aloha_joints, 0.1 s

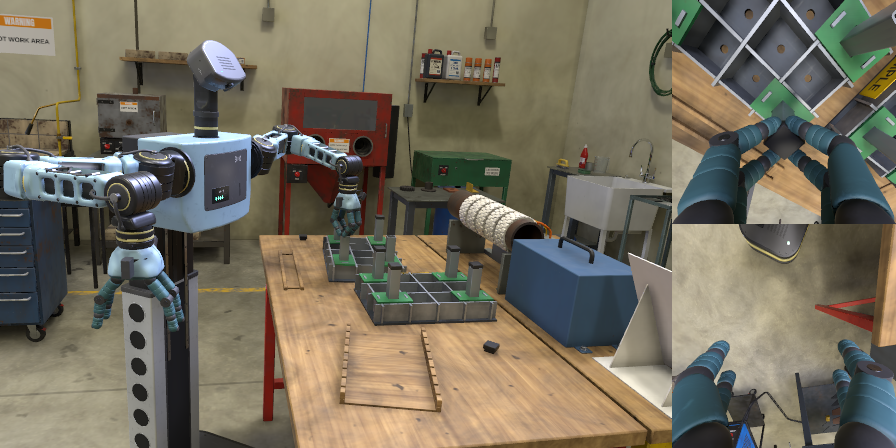R joints 79 118 -77 120 96 -91 -22, 273 -508 213, 0 0 -100, 91 41 0, 112, tips 19 -64 131, 19 64 131, -19 64 131, -19 -64 131. L joints 69 108 -77 131 -90 79 4, 306 410 156, 1 0 -100, 94 -33 1, 3, tips 20 9 129, 19 -10 130, -19 -10 130, -19 11 130. Torso joints 773. Base. Camera 885 -1162 619, -35 90 -25, 92 38 6
[1.200, 1.889, -1.347, 2.289, -1.573, 1.387, 0.072, 0.02, 0.020, 0.009, 0.129, 0.019, -0.010, 0.130, -0.019, -0.010, 0.130, -0.019, 0.011, 0.130, 1.384, 2.063, -1.340, 2.088, 1.680, -1.585, -0.384, 1.00, 0.019, -0.064, 0.131, 0.019, 0.064, 0.131, -0.019, 0.064, 0.131, -0.019, -0.064, 0.131, 0.773, 0.000, 0.000, 0.000]

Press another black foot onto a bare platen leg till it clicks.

[1.194, 1.886, -1.354, 2.286, -1.581, 1.376, 0.073, 0.00, 0.017, -0.012, 0.118, 0.022, 0.026, 0.102, -0.016, 0.024, 0.105, -0.016, -0.026, 0.102, 1.384, 2.061, -1.339, 2.088, 1.680, -1.586, -0.382, 1.00, 0.019, -0.065, 0.131, 0.019, 0.065, 0.131, -0.019, 0.064, 0.131, -0.019, -0.064, 0.131, 0.773, 0.000, 0.000, 0.000]
